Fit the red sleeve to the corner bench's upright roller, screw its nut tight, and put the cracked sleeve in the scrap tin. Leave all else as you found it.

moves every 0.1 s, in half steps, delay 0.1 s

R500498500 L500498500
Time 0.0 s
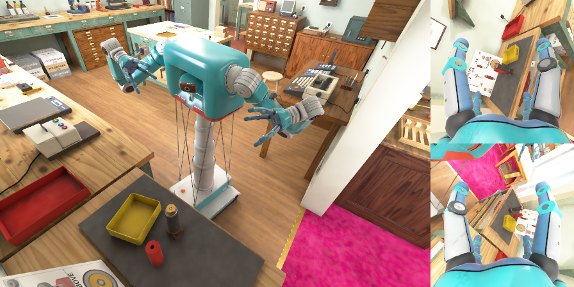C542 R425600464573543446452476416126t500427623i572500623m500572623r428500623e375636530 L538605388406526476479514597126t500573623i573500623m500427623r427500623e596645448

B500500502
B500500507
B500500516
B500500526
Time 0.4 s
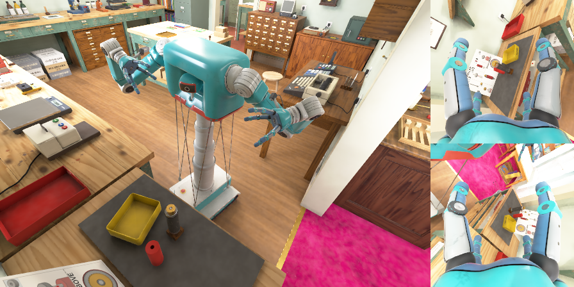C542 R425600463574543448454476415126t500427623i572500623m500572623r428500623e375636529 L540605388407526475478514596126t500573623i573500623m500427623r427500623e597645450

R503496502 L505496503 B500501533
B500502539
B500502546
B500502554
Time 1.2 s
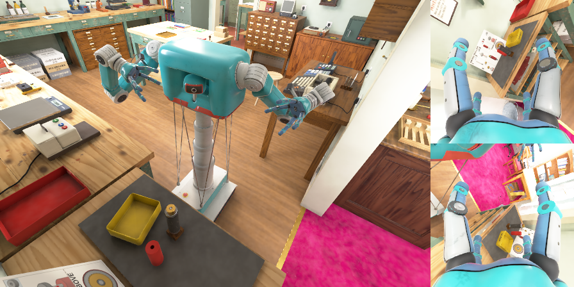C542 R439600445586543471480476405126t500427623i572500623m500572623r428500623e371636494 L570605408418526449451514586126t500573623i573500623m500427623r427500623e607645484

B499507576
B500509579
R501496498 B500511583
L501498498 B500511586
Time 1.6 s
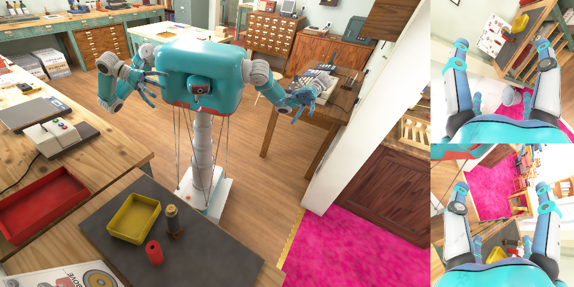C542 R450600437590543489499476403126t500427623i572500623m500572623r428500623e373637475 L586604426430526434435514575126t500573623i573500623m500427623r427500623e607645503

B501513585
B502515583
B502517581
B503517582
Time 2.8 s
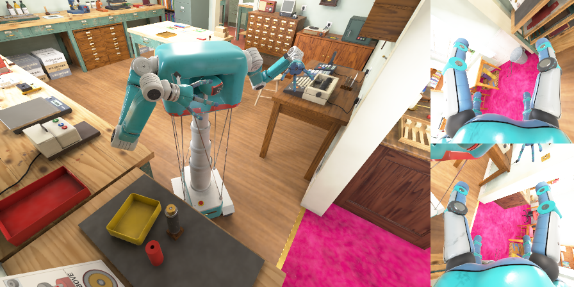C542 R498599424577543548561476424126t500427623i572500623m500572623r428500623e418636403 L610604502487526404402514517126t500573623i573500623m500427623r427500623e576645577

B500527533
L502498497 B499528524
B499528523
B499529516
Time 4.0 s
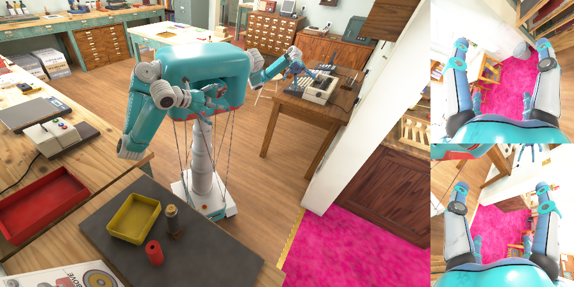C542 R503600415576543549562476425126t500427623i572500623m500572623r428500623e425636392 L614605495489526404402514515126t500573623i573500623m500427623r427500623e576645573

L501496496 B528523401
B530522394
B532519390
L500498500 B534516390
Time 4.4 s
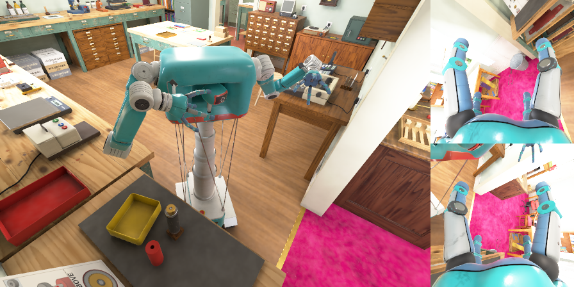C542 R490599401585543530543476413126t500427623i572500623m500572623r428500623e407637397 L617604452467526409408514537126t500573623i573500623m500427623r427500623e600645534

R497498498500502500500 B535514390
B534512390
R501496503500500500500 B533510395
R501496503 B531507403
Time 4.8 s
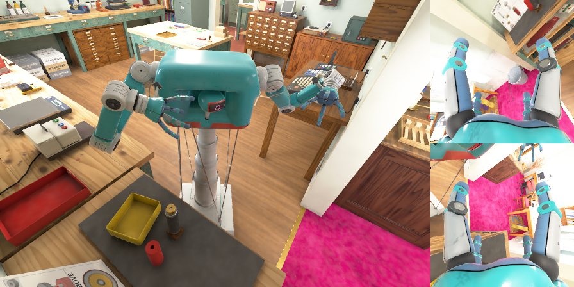C542 R477600391590543512524476406126t500427623i572500623m500572623r428500623e396637403 L611604415450526418418514555126t500573623i573500623m500427623r427500623e610645504

B529505409
B526504416
L501498503 B522502428
L501498506 B518501445
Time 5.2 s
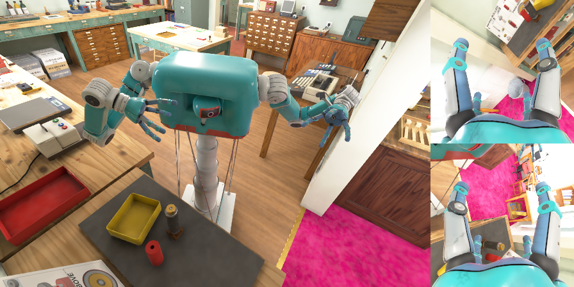C542 R462599385590543493504476403126t500427623i572500623m500572623r428500623e384637416 L598605381433526430431514571126t500573623i573500623m500427623r427500623e616645463

B514500463
R502496501 B508499479
L502496504
R504496505 L504496508
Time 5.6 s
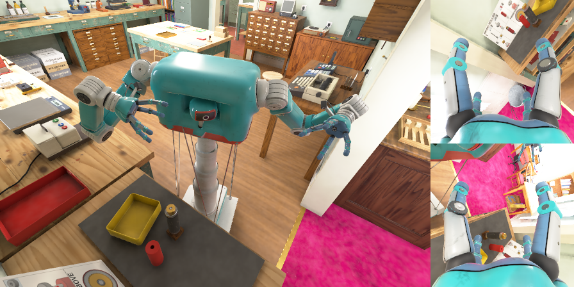C542 R457599384589543487498476403126t500427623i572500623m500572623r428500623e382636419 L593605371429526435436514575126t500573623i573500623m500427623r427500623e616645452

hold
R500498500500498500500
hold
hold
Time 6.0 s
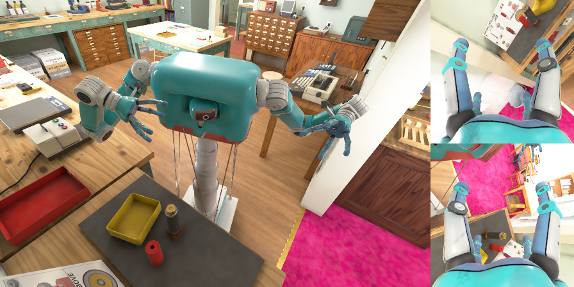C542 R457600384590543488498476403126t500427623i572500623m500572623r428500623e382636419 L593605371429526435436514575126t500573623i573500623m500427623r427500623e615645452

hold
R496506499509508504500t500506500i494500500m500494500r506500500 L486508486499504497500t500494500i494500500m500506500r506500500 B500500500
R490514493523516508500t500512500i488500500m500488500r512500500 L467520463499510494500t500488500i488500500m500512500r512500500
R485522490533524512500t500511500i489500500m500489500r511500500 L447532443499516490500t500489500i488500500m500512500r512500500
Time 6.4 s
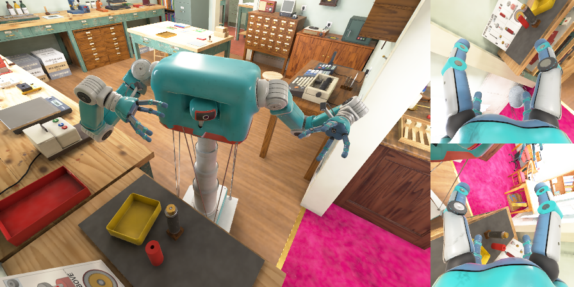C542 R456601384587547486493484402119t500434624i566500624m500566624r434500624e380635420 L589607368427527437439516578120t500567624i566500624m500434624r434500624e616646448

R481526489539530514500t500509499i490500499m500490499r510500499 L433540431499522490500t500491500i489500500m500511500r511500500
R476528489542536516500t500506500i490500500m500490500r510500500 L424542426499524490500t500494500i489500500m500511500r511500500
R472526488542540516500t500505500i489500500m500489500r511500500 L419540427499524487500t500495500i489500500m500511500r511500500
R472526488541542515500t500505500i488500500m500488500r512500500 L413536432498526484500t500495500i489500500m500511500r511500500
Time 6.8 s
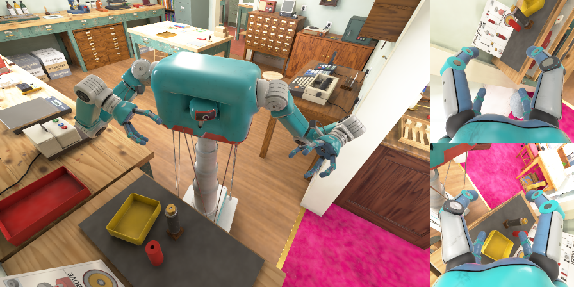C542 R451608381577561481468512406096t500444623i553500623m500553623r447500623e374630422 L573617352420534451455521587096t500556624i553500624m500447623r447500624e617649432

R471526490539544514500t500506500i489500500m500489500r511500500 L407530441499526483500t500494500i489500500m500511500r511500500
R468524491537546513500t500508500i489500500m500489500r511500500 L405524449501526481500t500492500i489500500m500511500r511500500
R466522490536548512500t500508500i489500500m500489500r511500500e481476507 L400518455499528480500t500491500i488500500m500512500r512500500
R463518490534552510500t500509500i495500500m500495500r505500500e485480504 L398514461499528480500t500491500i488500500m500512500r512500500
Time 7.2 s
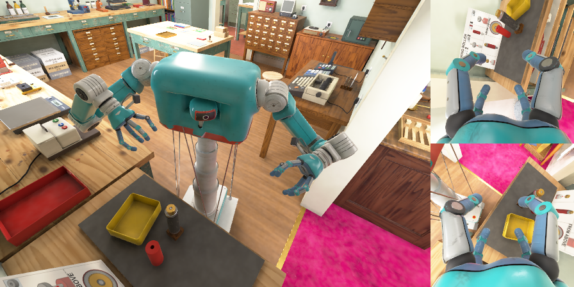C542 R444614379564573477440529425078t500451623i542500623m500542623r458500623e370626423 L555623342417543465474526593077t500549624i542500624m500458624r458500624e618647416

R462518489531554511500t500508500i496500500m500496500r504500500 L398512466502528479500t500492500i493500500m500507500r507500500
R461516491528554512500t500504500 L399508471500528478500t500489500i494500500m500506500r506500500
R459514492527554510500t500510498i482500495m500482495r518500495e475464512 L401504480498528477500t500488500i496500500m500504500r504500500
R458512494523556508500t500503500i499500500m500499500r501500500e472454517 L402500488498528474500t500495499i490500498m500510498r510500498
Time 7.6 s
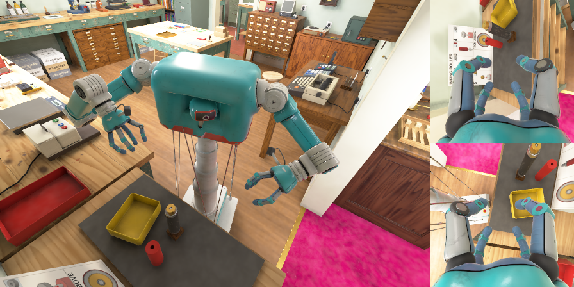C542 R434619376545585472412536468059t500461623i533500623m500533623r467500623e365618425 L530627335420559485503528596053t500535624i531500624m500469624r469500624e613639385

R457510493521558509500t500508499i491500498m500491498r509500498e477464513 L406496493498528474500t500484494i474500489m500526489r526500489
R456508495517560507500t500500501i507500502m500507502r493500502e483470511 L410494495498528474500t500497500i501500500m500499500r499500500
R456506495516560506500e477456516 L412492499496530473500i508500502m500492502r492500502e416462410
R455504496513560506500e480456516 L414490503494530472500e410460419
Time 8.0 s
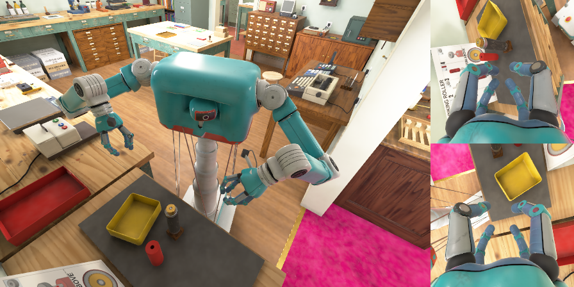C542 R424622374527591469407532515054t500465623i532500623m500532623r468500623e360610428 L510627334432574499529527592038t500528623i524500622m500476622r476500622e597630364

R453502495510562507500i503500500m500503500r497500500e483456515 L416490507494528472500e406454428
R453500498506562506500e483456515 L421488507493528471500e407450438
R452498497504562505500e484462516 L422486508491528470500
R455496499502560504500e487460516 L428484507491526470500e414424452
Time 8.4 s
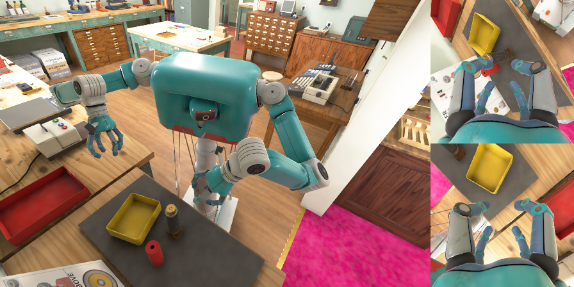C542 R414623373509594466419527553058t500464623i535500623m500535623r465500623e357603431 L495626335449585507550523583046t500530623i530500623m500470623r470500623e582622352

R457496500499556504500e491466513 L431482507491526467500e420404459
R466498501498544503500 L438480502487526465500e417396469
R476502501496532502500 L442478497486528464500e410398481
R487500501497518501500 L446476488485528461500e403394493
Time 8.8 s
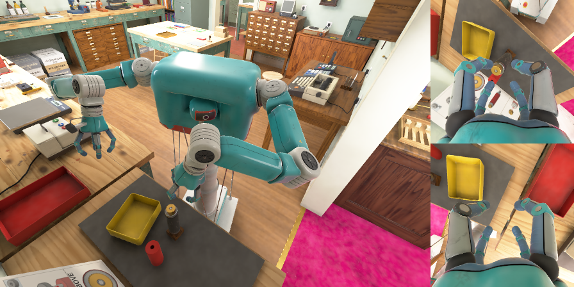C542 R405624372493594465444525579058t500464623i535500623m500535623r465500623e355596434 L481623335474596507570513570046t500530623i530500623m500470623r470500623e563603343

L452482485485526461500e407402506
L471504490489516473500e437442508
L486528496494508487500e471488504
L497524498496504495500e492504502
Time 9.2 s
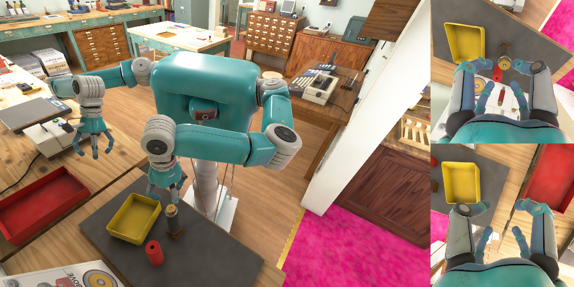C542 R404624372492593465448526581058t500464623i535500623m500535623r465500623e355596434 L473623332499600501582500558046t500530623i530500623m500470623r470500623e544584343

hold
hold
hold
hold
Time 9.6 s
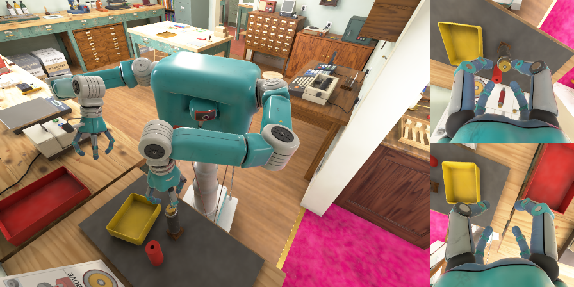C542 R404624372492593465448526581058t500464623i535500623m500535623r465500623e355596434 L473625331500600500583500556046t500530623i530500623m500470623r470500623e543585344

hold
L501494503
R501494503
L502494504
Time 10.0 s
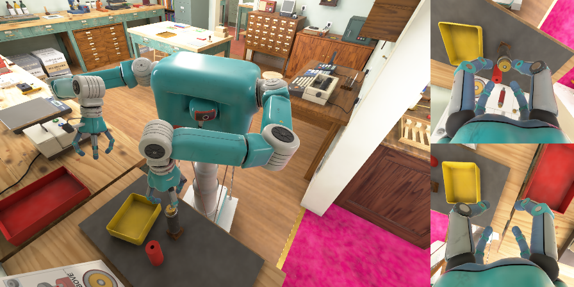C542 R404624372492593465448526581058t500464623i535500623m500535623r465500623e355596434 L473625331500600500582500557046t500530623i530500623m500470623r470500623e543585344

hold
hold
hold
L501510498500510500500
L503524495500522500500
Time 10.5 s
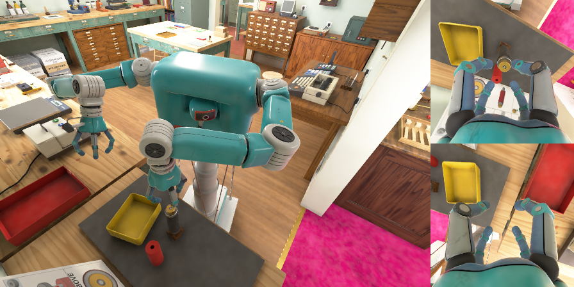C542 R404624372492593465448526581058t500464623i535500623m500535623r465500623e355596434 L473625331500600500583500556046t500530623i530500623m500470623r470500623e543585344

L503532495501528503500
L503532495499528502500
L504532493500526500500
L503528495500524500500
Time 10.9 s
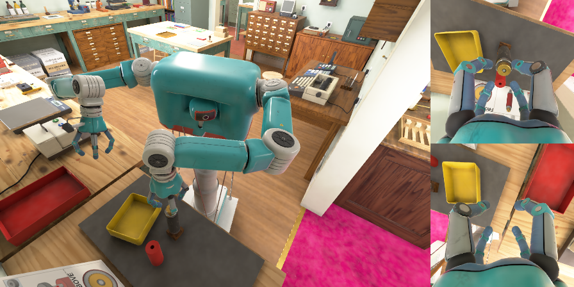C542 R404624372492593465448526581058t500464623i535500623m500535623r465500623e355596434 L474632330500600500592500540046t500530623i530500623m500470623r470500623e544588343

L501514498499514502500
hold
hold
L502496501500500500500
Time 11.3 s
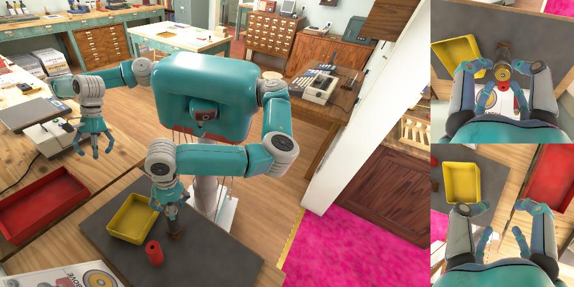C542 R404624372492593465448526581058t500464623i535500623m500535623r465500623e355596434 L474636329500600500596500530046t500530623i530500623m500470623r470500623e545591343

hold
Lt500495500i496500500m500504500r504500500
L502500501t500494500
L502504501500498500500t500494500i495500500m500505500r505500500
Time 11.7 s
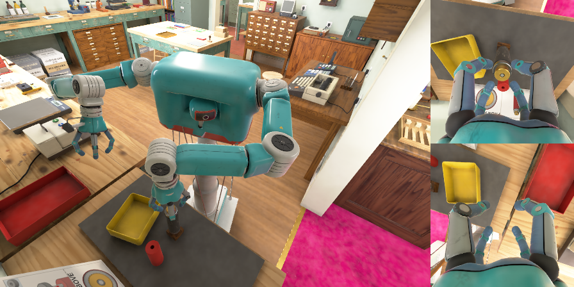C542 R404624372492593465448526581058t500464623i535500623m500535623r465500623e355596434 L475636329500600500596500529042t500527623i528500623m500472623r472500623e545591343

L502504501500496500500t500494500i495500500m500505500r505500500
L500500500500496500500t500494500i495500500m500505500r505500500
L499496502500490500500t500494500i495500500m500505500r505500500
L501494503500476500500t500494500i495500500m500505500r505500500
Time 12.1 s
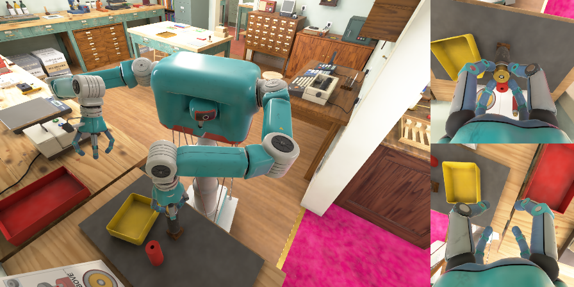C542 R404624372492593465448526581058t500464623i535500623m500535623r465500623e355596434 L475637329500600500595500532029t500520624i523500623m500477623r477500623e545591343

L501496503501442498500t500494500i495500500m500505500r505500500
L502496501499410497500t500499499i495500500m500500499r505500500
L501496503499396497500t500498499i499500500m500502499r501500500
L501496503501392498500t500489494i487500493m500516493r513500493
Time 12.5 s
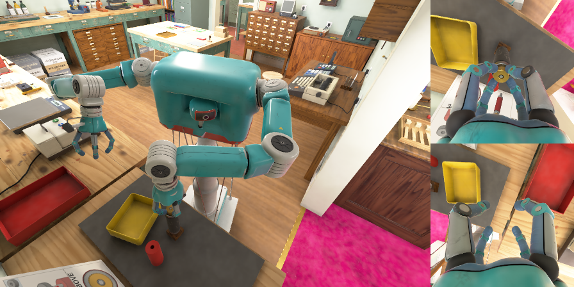C542 R404624372492593465448526581058t500464623i535500623m500535623r465500623e355596434 L475637329500600500574500567024t500516624i519500624m500478624r481500624e545591343

L502496501501390498500t500480489i475500485m500528485r525500485
L500496500501390498500t500475484i467500476m500536476r532500477
L500494500501390498500i468500478r531500479e497508501
L502494501501392498500i469500478m500536476r530500479
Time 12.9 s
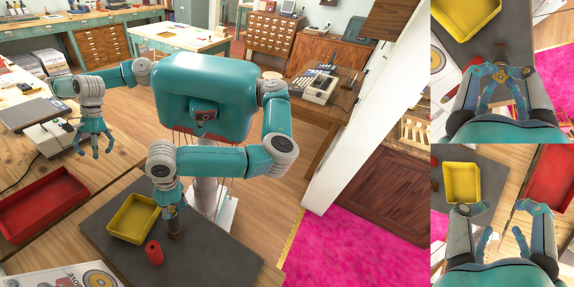C542 R404624372492593465448526581058t500464623i535500623m500535623r465500623e355596434 L474637329500600500491500600021t500513623i517500622m500479623r483500622e545592343

L502494501501392498500t500478485m500535476
L502494501501390498500m500535477
L501494503501390498500
L502494504501390498500
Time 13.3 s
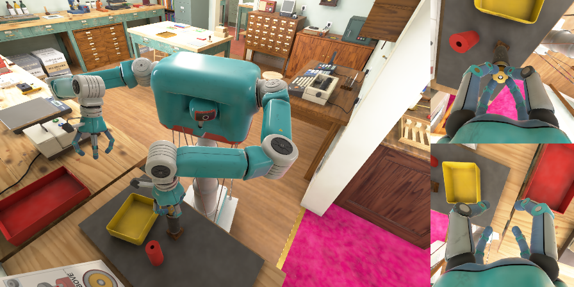C542 R404624372492593465448526581058t500464623i535500623m500535623r465500623e355596434 L474637328499600500421500562021t500513622i517500622m500479623r483500622e545593343

L502494504502392497500e499512502
L501494503502392497500
L501494503499392497500
L501494503499390497500t500479486i470499478r530499478
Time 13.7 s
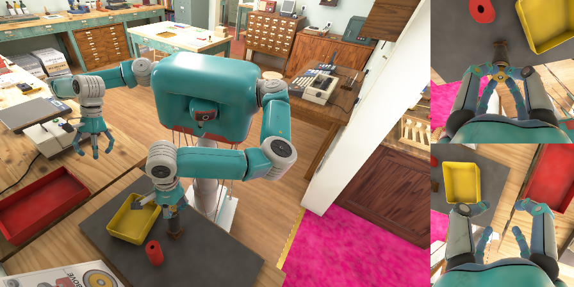C542 R404624372492593465448526581058t500464623i535500623m500535623r465500623e355596434 L475637329500600500400500495021t500513622i517500622m500479623r483500622e545595344

L501494503501390498500i470498478r530498478
L501494503501392498500i470498478m500536476r530498479
L501494503501392498500i470498479r530498479
L499494504502392497500i470498479r530498479
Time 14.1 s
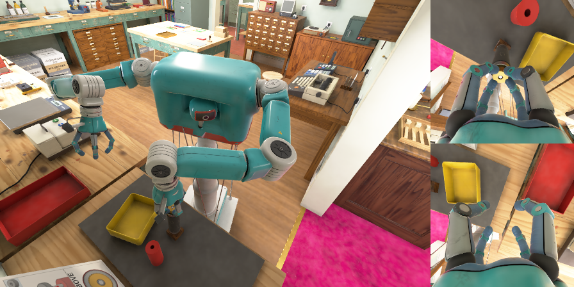C542 R404624372492593465448526581058t500464623i535500623m500535623r465500623e355596434 L475637328500600500436500423021t500513622i517500622m500479623r483500622e545595344

L499494504502392497500i470498479r530498479e500490500
L501494503501392498500i469498479r530498479
L502494504501390498500t500479487i470498479r530498479
L502494504501390498500i470497479r530497479
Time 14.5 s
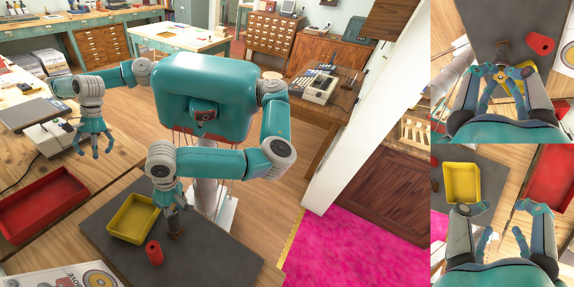C542 R404624372492593465448526581058t500464623i535500623m500535623r465500623e355596434 L474637329500600500522500403021t500513622i517500622m500479623r483500622e545595344

L501494503501392498500i470497478m500536475r530497479
L501494503502392497500i469497478r530497479
L501494503502392497500i469497478r530497479
L502494501501398498500i469497478r530497479
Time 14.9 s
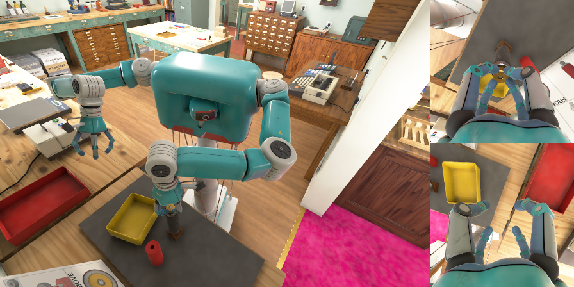C542 R404624372492593465448526581058t500464623i535500623m500535623r465500623e355596434 L475637329500600500581500441021t500513622i517500622m500479623r483500622e544596344

L502494501500436500500i469497478r530497479
L501494503500476500500i469497478r530497479
Li469497478m501536475r530496479
Li469496478m501536475r530496479
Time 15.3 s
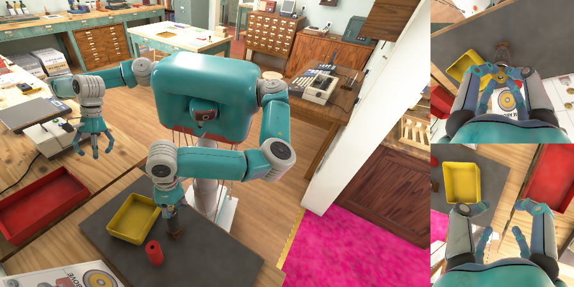C542 R404624372492593465448526581058t500464623i535500623m500535623r465500623e355596434 L475637329500600500599500487021t500513622i517500622m500479623r483500622e544596344

Li469496478m501536475r530496479
Li469496478m501536475r530496479
Lt500480487i469496478m501536475r530496479
L499492504i469496478m501536475r530496479
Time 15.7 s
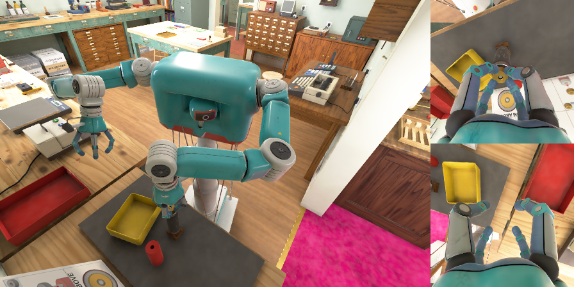C542 R404624372492593465448526581058t500464623i535500623m500535623r465500623e355596434 L475637329500600500599500486021t500513622i517500622m500479623r483500622e544596344

Li469496478r530496479
Li469496478m501537474r530496479
Lt500480488i469496478m501537474r530496479
Li469496478r530496479
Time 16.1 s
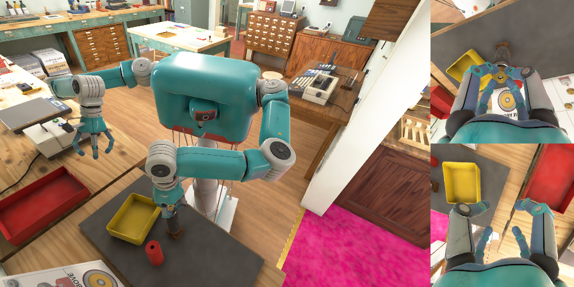C542 R404624372492593465448526581058t500464623i535500623m500535623r465500623e355596434 L474637329500600500599500486021t500513622i517500622m500479623r483500622e544596344

L501492503500502500500t500489495i483498491m500521490r517498492
L501492503500504500500t500500499i499500500m500501500r501500500
L501494503500508500500t500501500i501500500m500499500r499500500
L501494503500514500500t500502499i502500499m500498499r498500499
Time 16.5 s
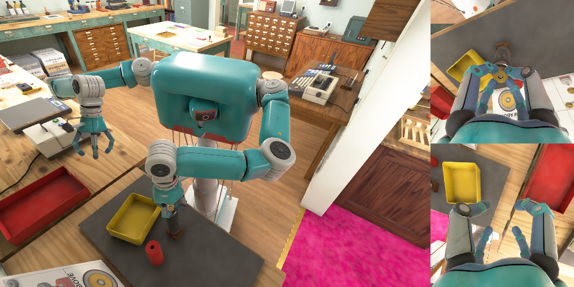C542 R404624372492593465448526581058t500464623i535500623m500535623r465500623e355596434 L474637329500600500599500484024t500515623i518500623m500477624r482500623e544596344

L502496501500538500500t500503499i503500499m500497499r497500499
L502498501499576502500t500507500i505500500m500495500r495500500
L502498501501600503500t500507501m500496500r494500501
L502496504501608503500m500499500
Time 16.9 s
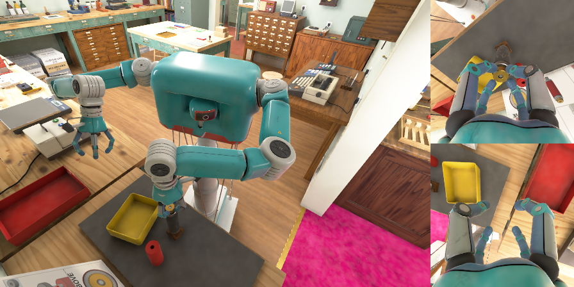C542 R404624372492593465448526581058t500464623i535500623m500535623r465500623e355596434 L474637329500600500589500455031t500519622i521500622m500474623r479500622e544595344

L501496503499608502500m500503499r499500500
L502496501498606503500t500501500m500503500
L502496501498608503500t500501500
L501496503499608502500
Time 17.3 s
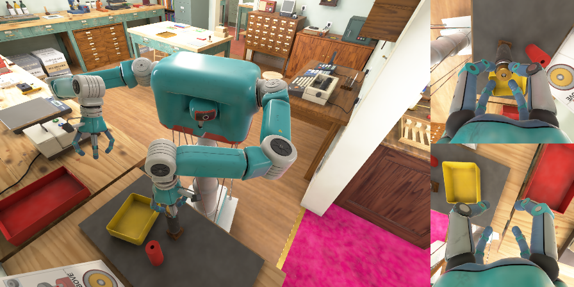C542 R404624372492593465448526581058t500464623i535500623m500535623r465500623e355596434 L475637329500600500529500404036t500523623i524500623m500474623r476500623e545594344

L499496502499608502500m500501500
L499496502498608503500e500504500
L502496501498608503500
L501498503499608502500
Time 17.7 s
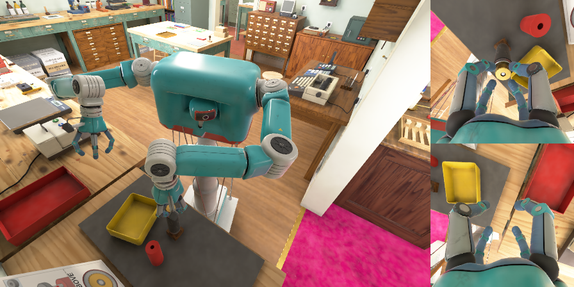C542 R404624372492593465448526581058t500464623i535500623m500535623r465500623e355596434 L474637329500600500441500419035t500524623i524500623m500476623r476500623e545593343

L501496503499608502500
R501496503 L501496503499608502500
L502496501499608502500
L502496501499608502500
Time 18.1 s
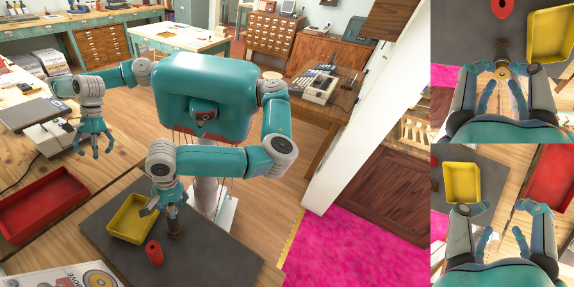C542 R404624372492593465448526581058t500464623i535500623m500535623r465500623e355596434 L475637329500600500401500488035t500524623i524500623m500476623r476500623e545592343

L501496503499606502500
L501496503501608503500
L501496503501608503500
L500496500498608503500
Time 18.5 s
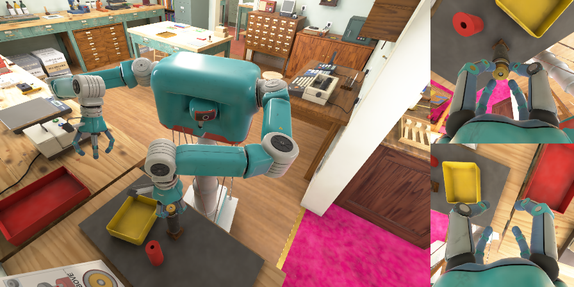C542 R405624372492593465448526581058t500464623i535500623m500535623r465500623e355596434 L475637329500600500417500555035t500524623i524500623m500476623r476500623e545591343

L500496500498608503500
L502496501499608502500
L501496503499608502500
L501496503499608502500
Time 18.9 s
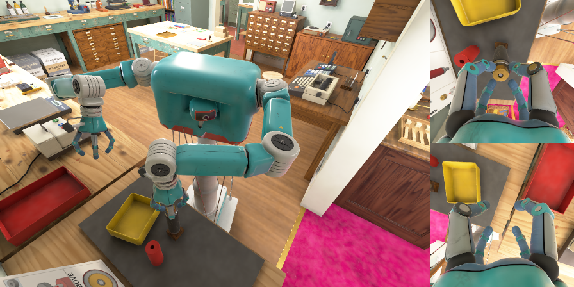C542 R405624372492593465448526581058t500464623i535500623m500535623r465500623e355596434 L475637329500600500483500599035t500524623i524500623m500476623r476500623e545590343

L502496501499608502500
L502496501499608502500
L501496503501608503500
L501496503501608503500
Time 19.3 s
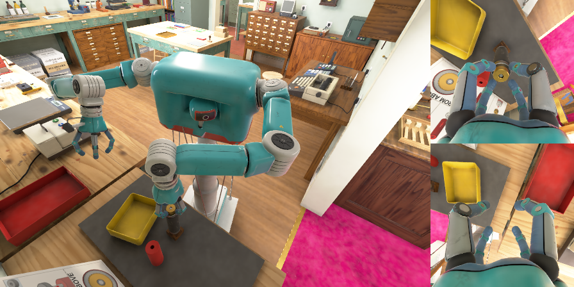C542 R405624372492593465448526581058t500464623i535500623m500535623r465500623e355596434 L475637329500600500568500573035t500524623i524500623m500476623r476500623e545589343

L499496502499584502500
L499496502499540502500
hold
L502496501
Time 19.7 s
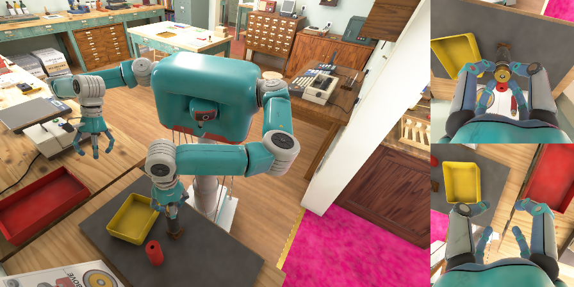C542 R405624372492593465448526581058t500464623i535500623m500535623r465500623e355596434 L474637329500600500595500532035t500524623i524500623m500476623r476500623e545589343

hold
hold
hold
L502498501
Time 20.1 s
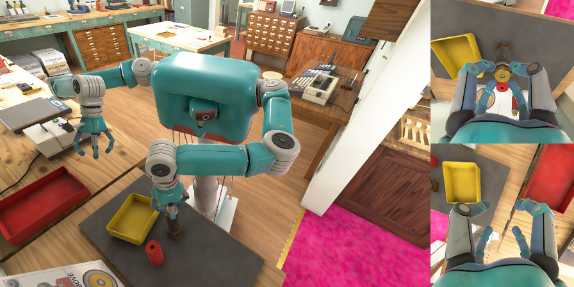C542 R405624372492593465448526581058t500464623i535500623m500535623r465500623e355596434 L475637329500600500594500533035t500524623i524500623m500476623r476500623e545589343

hold
hold
hold
L499498502498498499500t500495500i496500500m500505500r504500500
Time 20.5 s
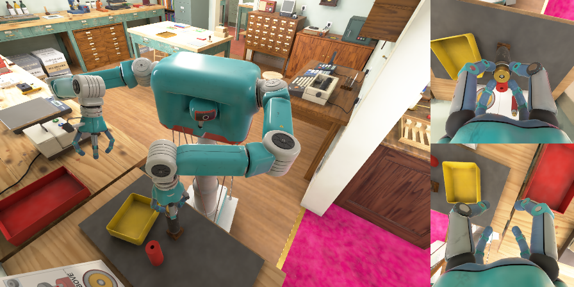C542 R405624372492593465448526581058t500464623i535500623m500535623r465500623e355596434 L475637329500600500594500533035t500524623i524500623m500476623r476500623e545589343

L500500500498494499500
L500498500500488500500t500495500i496500500m500505500r504500500
L500496500500476500500t500495500i496500500m500506500r504500500
L501496503501442498500t500495500i496500501m500503500r504500501
